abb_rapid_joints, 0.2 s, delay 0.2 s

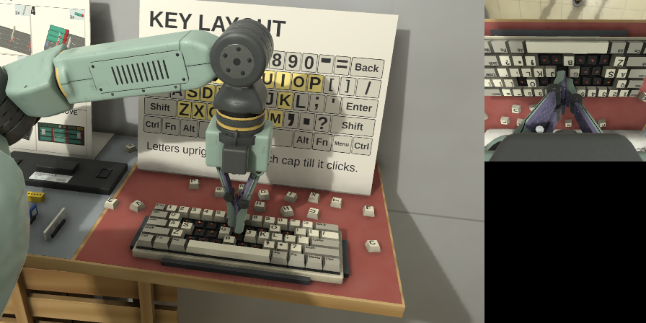R joints -5 114 69 102 61 103 -93, 490 -350 43, 0 0 -100, 21 98 0, 0. Torso joints 619. Camera -89 -306 474, 86 -7 -50, -6 -100 4
MoveAbsJ [-4.6,114.2,69.2,101.8,61.3,103.3,-93.3], vmax, fine, tool0;
g_MoveTo 0.0;
Set_torso [618.9];

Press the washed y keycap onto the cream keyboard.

MoveAbsJ [-4.3,115.0,68.8,100.7,60.5,104.0,-93.0], vmax, fine, tool0;
g_MoveTo 18.0;
